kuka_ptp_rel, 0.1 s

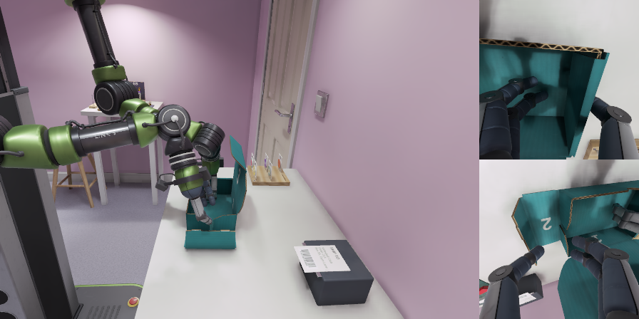R joints -19 -11 109 -30 -90 -64, 459 -132 920, 37 25 -90, -2 97 26, 41, tips 0 -32 146, 12 28 147, -12 25 146. L joints -29 9 75 -39 -101 -64, 472 89 839, 5 4 -100, 5 100 4, 47, tips 0 32 145, 12 -40 144, -12 -24 146. Torso joints 757. Base. Camera 455 -699 1304, 12 91 -39, 99 -10 7

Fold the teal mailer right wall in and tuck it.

R: PTP_REL {A1 0.36, A2 -0.23, A3 0.21, A4 -0.27, A5 0.43, A6 -0.68}
R: GRIP(40.3)
L: GRIP(32.1)
